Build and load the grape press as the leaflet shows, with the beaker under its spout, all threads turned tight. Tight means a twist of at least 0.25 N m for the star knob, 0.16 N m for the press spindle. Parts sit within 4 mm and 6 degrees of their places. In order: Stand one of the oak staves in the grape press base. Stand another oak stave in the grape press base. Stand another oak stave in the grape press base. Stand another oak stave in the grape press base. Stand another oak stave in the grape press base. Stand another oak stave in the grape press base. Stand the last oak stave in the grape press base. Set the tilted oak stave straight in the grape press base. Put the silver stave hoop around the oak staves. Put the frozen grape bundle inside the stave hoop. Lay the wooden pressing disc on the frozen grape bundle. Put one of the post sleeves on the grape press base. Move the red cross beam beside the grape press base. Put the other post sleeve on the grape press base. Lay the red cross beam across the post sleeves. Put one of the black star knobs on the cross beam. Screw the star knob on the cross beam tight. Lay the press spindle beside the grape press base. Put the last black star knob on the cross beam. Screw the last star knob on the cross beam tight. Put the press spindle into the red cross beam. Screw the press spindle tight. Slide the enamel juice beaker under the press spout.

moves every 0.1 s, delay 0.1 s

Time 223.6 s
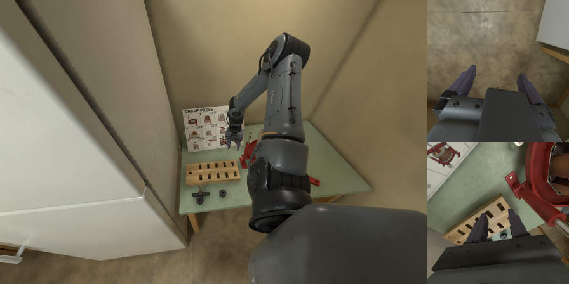C546 R529662393503599486594492468045e548531361 L448692193500600500508500600094e533657171 E415546

R503504511500518494500
R503504511500518494500
R504504510500518494500
R504505510500518494500
R505505510501518494500
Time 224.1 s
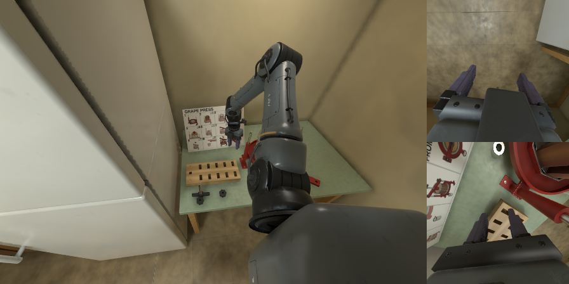C546 R530664399508598484576483437045e547537365 L448692193500600500508500600094e533657171 E415546

R506504509501518494500
R507504509501517493500
R507504509501517493500
R508504508502518494500
R509504508502518494500
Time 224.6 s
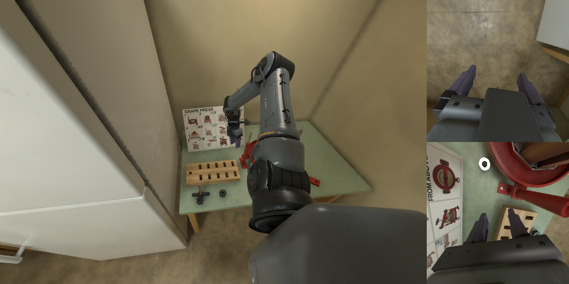C546 R534667404515597482548477416045e545543367 L448692193500600500508500600094e533657171 E415546

R510504508502518493500
R511504508502517493500
R512504507502517494500
R513505506503517493500
R514504506503517493500
